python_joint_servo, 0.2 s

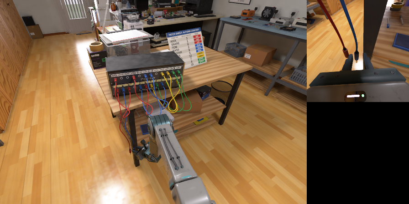R joints -3 88 -1 87 141 54 5, 657 143 356, 65 54 -53, 64 -77 0, 31. Torso joints 294. Base. Head -11 39. Camera 8 134 1317, 76 -15 -63, -19 -98 0
arm.servo_j([-0.061, 1.536, -0.015, 1.510, 2.460, 0.944, 0.088])
arm.gripper.move(0.031)
torso.move(0.294)
base.move(0.000, 0.000, 0.000)
head.move(-0.190, 0.680)

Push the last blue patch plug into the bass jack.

arm.servo_j([-0.070, 1.538, -0.008, 1.485, 2.462, 0.922, 0.099])
